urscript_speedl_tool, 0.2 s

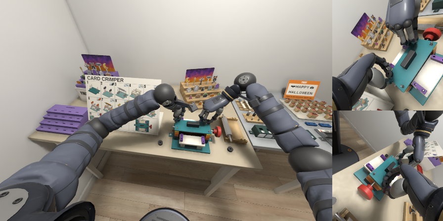R 210 404 373, 0 100 0, -99 0 -14, 18, tips 15 30 124, 24 64 125, 6 63 125, -10 41 57, -22 41 52. L 61 406 393, 0 100 -1, -54 -1 -84, 19, tips 13 -28 124, 23 -63 125, 7 -62 124, -10 -40 59, -22 -40 53. Base. Camera 521, 0 67 74, 100 0 0

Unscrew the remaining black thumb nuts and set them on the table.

speedl(in_tool([0.001, 0.001, -0.011, 0.00, -0.01, -0.71]), a=5) # right
rq_move(247) # right
set_thumb([-0.005, -0.014, 0.001]) # right
set_index([0.000, 0.011, 0.002]) # right
set_middle([0.003, 0.006, 0.002]) # right
set_ring([0.000, 0.007, -0.001]) # right
set_little([-0.002, 0.005, -0.004]) # right
speedl(in_tool([-0.001, 0.003, -0.002, 0.02, 0.01, -0.31]), a=5) # left
rq_move(193) # left
set_thumb([-0.002, 0.021, 0.002]) # left
set_index([0.000, -0.018, 0.001]) # left
set_middle([-0.001, -0.015, 0.001]) # left
set_ring([0.000, 0.000, 0.000]) # left
set_little([0.000, 0.000, 0.000]) # left
set_base([0.000, 0.000, 0.00])
